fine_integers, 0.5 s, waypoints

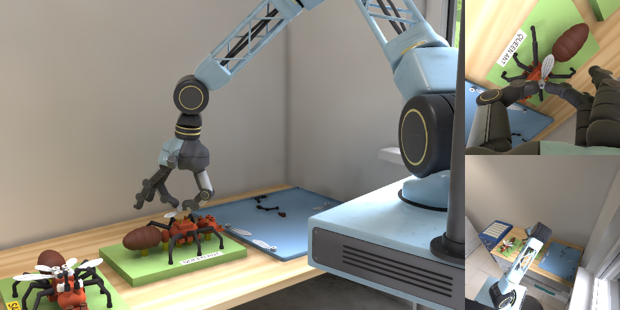R 708 37 909, 13 6 -99, 88 44 15, 8, tips 0 -18 158, 30 95 176, 0 14 160, -30 95 176. Camera -353 921 1361, 69 -69 -23, -71 -70 -2
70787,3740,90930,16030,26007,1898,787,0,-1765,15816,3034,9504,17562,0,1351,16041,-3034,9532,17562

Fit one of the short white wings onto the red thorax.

70710,4035,89438,16039,26032,1939,0,0,-986,15405,3034,9470,17577,0,146,15341,-3034,9564,17528
